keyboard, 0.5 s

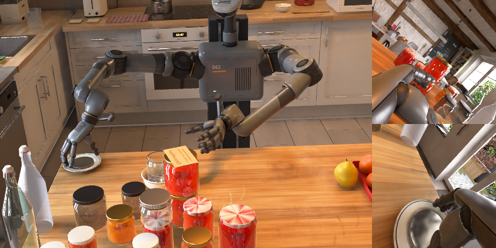R -422 877 1611, 0 100 1, -75 0 -66, 96, tips 17 -13 122, 29 105 124, 6 108 124, -18 107 121. L -4 759 1515, -92 13 -38, -37 10 92, 96, tips 16 13 122, 29 -106 124, 6 -107 125, -18 -107 121. Camera 910, -2 42 91, 100 4 0

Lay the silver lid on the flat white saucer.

R> d1 r16 w1 middle 0 -1 1
